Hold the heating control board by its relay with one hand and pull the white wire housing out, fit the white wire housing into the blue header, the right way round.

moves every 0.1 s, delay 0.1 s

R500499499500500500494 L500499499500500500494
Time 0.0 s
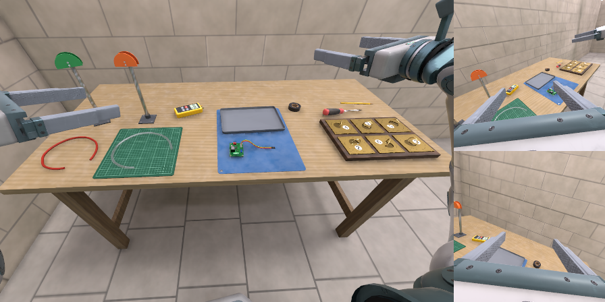C544 R572536383470516594594488532128e641592301 L431551341555528579582499443128e366610271

R496503499499499498500 L503502502500499500500
R490509501496496496488 L507506508499498500484
R480518502493493492500 L514512517498496501500
R472527504490490488489 L521518526496494501489
R466534505488488485500 L528523531495492502500
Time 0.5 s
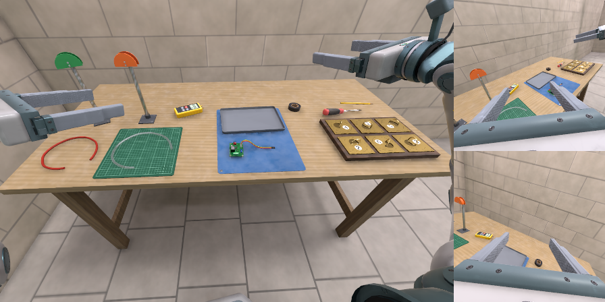C544 R569539384467521592592485537099e641591302 L433553344553529579583498445099e368610273

R464538505487487484489 L533527533495491502489
R463539504486486483500 L538529531495491502500
R463539504486486483489 L542530528495491502489
R463539503485485483500 L544532524495491502500
R464540503485485483488 L546532520495491502488
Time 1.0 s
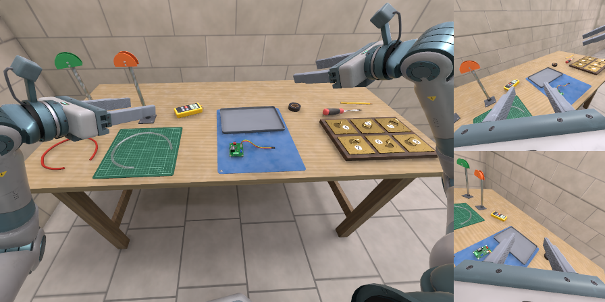C544 R555554386460544580580474555077e638584309 L446563356544536582589497454077e379613283

R464540503485486483500 L547533515495491502500e551517523
R465540502486486483489 L548534509495491502489
R465540501486486483500 L548534504495491502500e544513517
R466540501486486483489 L546534499495491502489e529503515
R466540501486486483500 L543533495495491502500e516494515
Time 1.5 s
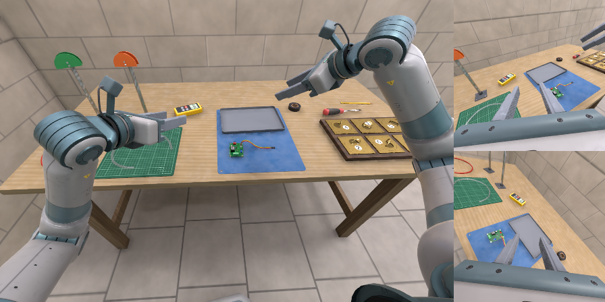C544 R541571388459569559560471575043e625582323 L466578362532543584594497467043e399619293

R467540501486486483488 L540533491495491502488e509487517
R468540500486486483500e464492529 L537533491495491502500e508484518
R469541500486486483495e469485527 L537533495495492502495e507478521
R470541499486486483500e473476525 L537533501495492502500e502462528
R471541499486486483500e472475524 L537533507495492502500e500450534
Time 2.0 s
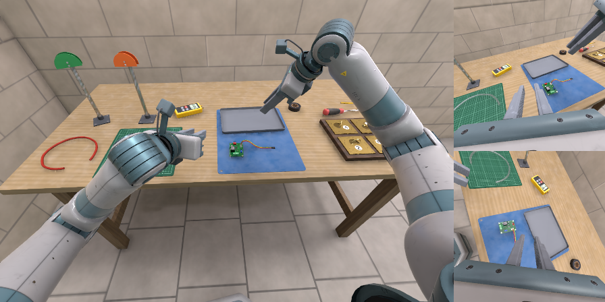C544 R529587388468587538538475589026e613578334 L481591360520549585598497478026e403612300

R473542499486486483500e470476523 L536534511495491502500e505446537
R475542498486486483500e466479523 L535534513494491501500e515453534
R477543497486486483500e464481522 L535535514494492501500e525465528
R478543496486486483500e461483521 L535535514494492501500e533476523
R481541495487487484500e461485519 L533534514495492502500e535483519
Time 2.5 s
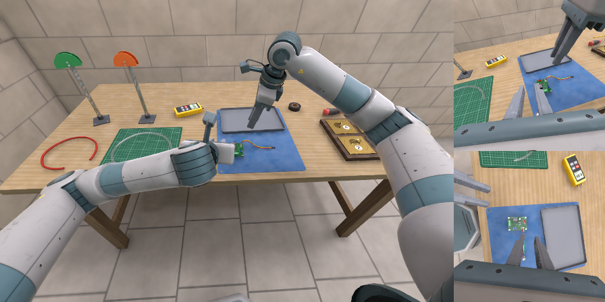C544 R520604388484597516517487598026e601570342 L495604365509555583599498490026e409596312

R484539494488488485500e464486517 L529532513495493502500e534487515
R489533494490490488500e470488513 L524527511496494501500e528488512
R492526494492492490500e476490510 L518521509497495501500e521490509
R495517496495495494500e484493506 L512515505e513490507
R497509497497497496500 Le507494504
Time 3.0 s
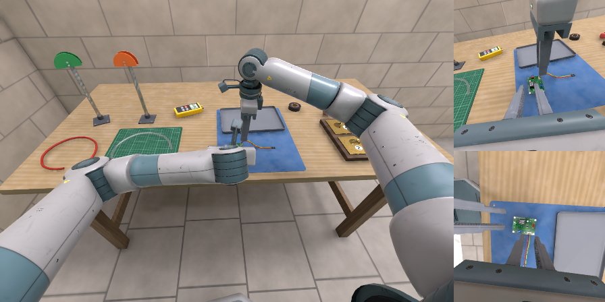C544 R515616386498600502503498600026e591566346 L504614370502559581600500498026e419592317

hold
L500500499499500500500
hold
hold
hold
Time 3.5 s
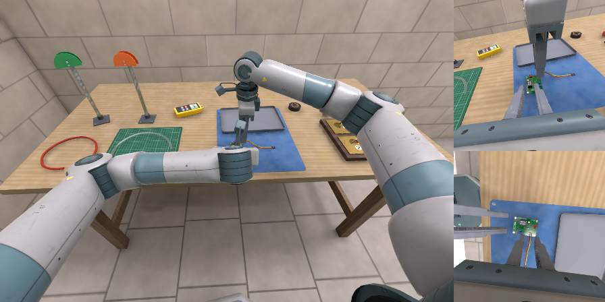C544 R515617386500600500501500600026e589564347 L505615370501560580600500499026e421590318

hold
hold
R499498498
L499498498
hold
hold
L499499499
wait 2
R500501499 L499501505e497493502
R501504500500500500497 L500504511500500500497e495484505
R502508500 L500509519e494477507
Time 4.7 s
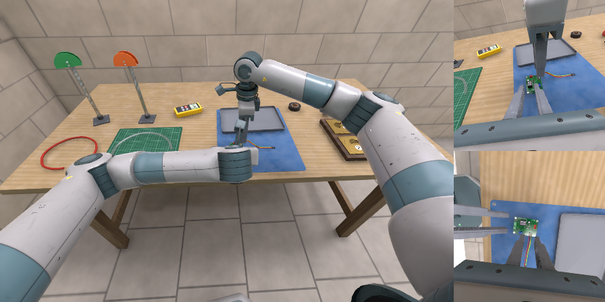C544 R515617386500600500501500600024e589564347 L505615371501560580600500499026e421590318

R502512501 L500513524e495473508
R501513500 L500516525e495475507
R500512500501501500500 L500517523500501500500e497477506
R500509499 L500515518e498485504
R499507499 L500512513e497494501
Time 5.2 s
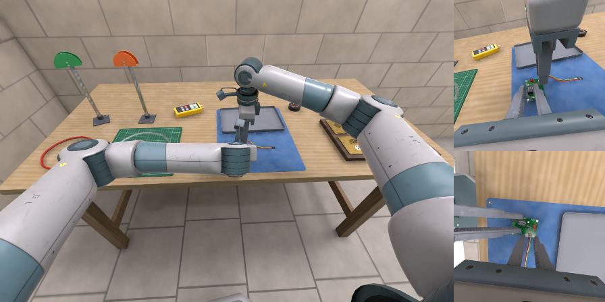C544 R516622386500600500502500600023e589567347 L505622380501560580600501499023e420579321

R499504499500500500500 L500507507e499499500
L499504503e498502499
Le500500500
hold
hold
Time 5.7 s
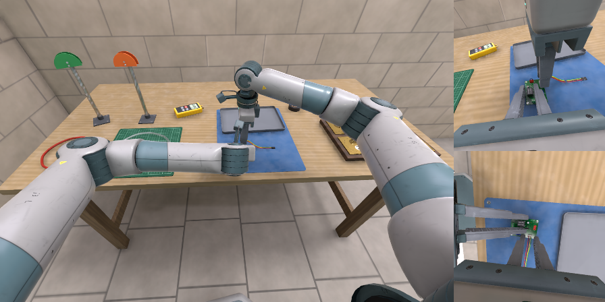C544 R515624386500600500502500600023e589568347 L505624382501560580600500498023e420579321

hold
L500499499500500499477
hold
hold
hold
R500500498500500500496 L499501499
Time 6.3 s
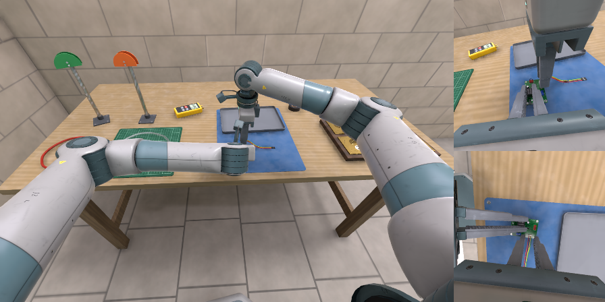C544 R515624387500600500502500600023e589568347 L505624382502560580600500498014e420579321

R500502499 L499504499
R500503499 L499506499
R499502499
hold
hold
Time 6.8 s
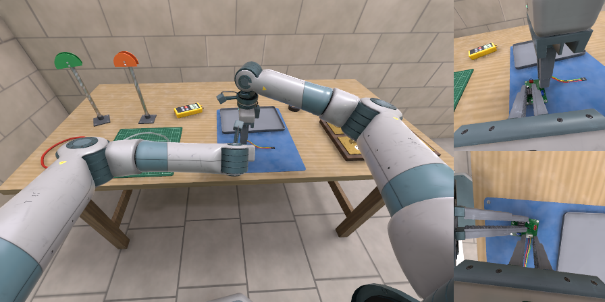C544 R516625387500600500502500600019e589568347 L505624383502560580600500498014e420579322

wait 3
R500501500
R499502501
hold
R499501500
hold
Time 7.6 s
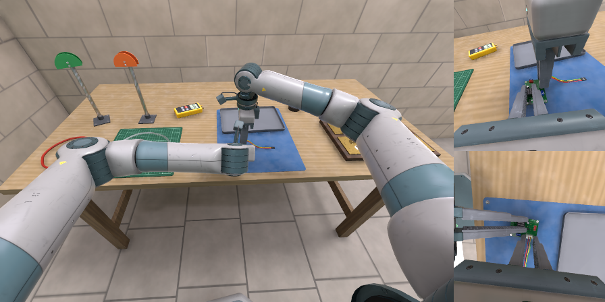C544 R515625387500600500502500600019e589569347 L505624383502560580600500498014e420579322

hold
hold
R500499500500500500493
hold
R500499499500500500495
hold
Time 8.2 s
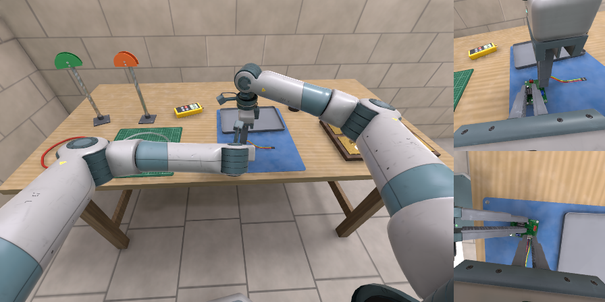C544 R515625387500600500502500600012e589569347 L505624383502560580600500498014e420579322

R499499499500501500496
R499499499500500500496
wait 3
R500497499
R500496499
R500494499
R500492499
R500491499 L499506499
R500490499
